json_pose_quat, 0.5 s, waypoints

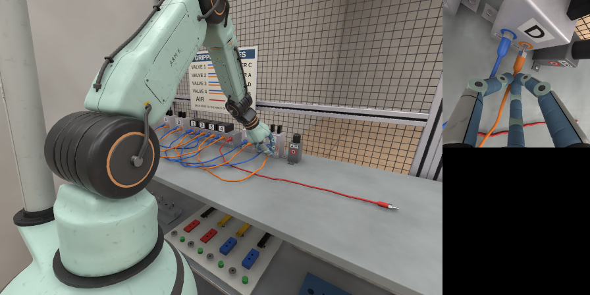R 601 11 55, 50 -29 -82, -11 -96 28, 1, tips 0 -14 147, 6 1 149, -4 1 148. Base. Camera -149 -323 366, 74 58 -34, 61 -79 -2
{"arm": {"position": [0.601, 0.011, 0.055], "rotation": [0.149, 0.953, -0.014, 0.265], "gripper": 0.001, "thumb": [0.000, -0.014, 0.147], "index": [0.006, 0.001, 0.149], "middle": [-0.004, 0.001, 0.148]}, "base": [0.000, 0.000, 0.000]}

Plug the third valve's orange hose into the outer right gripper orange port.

{"arm": {"position": [0.604, 0.011, 0.055], "rotation": [0.151, 0.952, -0.016, 0.265], "gripper": 0.014, "thumb": [0.000, 0.004, 0.138], "index": [-0.020, -0.012, 0.130], "middle": [0.019, -0.012, 0.131]}}
